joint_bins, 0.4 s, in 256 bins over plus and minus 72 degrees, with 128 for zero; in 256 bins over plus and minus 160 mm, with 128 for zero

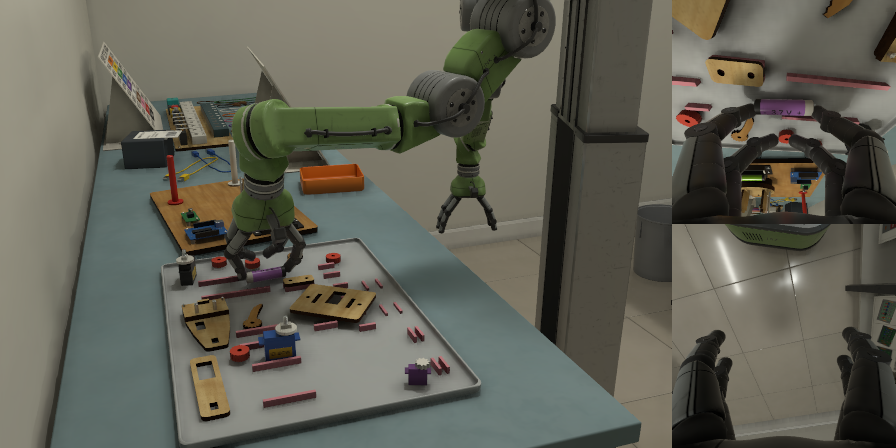R joints 92 -14 25 45 162 66 62, 71 -458 601, 0 0 -100, 99 13 0, 126, tips 18 -74 147, 18 74 147, -18 74 147, -18 -74 147. L joints 32 2 35 59 158 122 -47, 494 352 856, 14 -31 -94, 91 41 0, 59, tips 18 37 147, 18 -38 147, -18 -14 142, -18 14 142. Torso joints 788. Base. Camera 284 1371 1314, 8 -93 -36, -100 -7 -3

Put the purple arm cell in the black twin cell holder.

128 128 128 128 128 128 128 255 128 128 128 128 128 128 128 128 128 128 128 128 128 124 141 132 117 147 120 90 128 128 128 128 128 128 128 128 128 128 128 128 128 128 128 128
